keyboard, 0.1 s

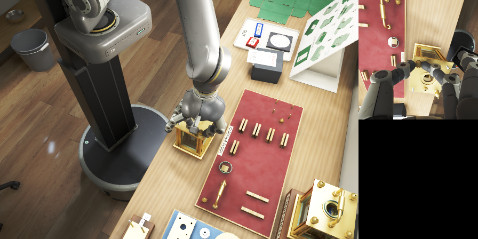R 60 718 447, 0 100 0, -93 0 38, 12, tips 0 -19 175, 30 95 176, 0 17 179, -30 95 177. Base. Camera 885, -1 83 56, 100 1 0

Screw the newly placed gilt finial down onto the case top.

> q3 z4 thumb 0 -2 0 middle 0 2 0
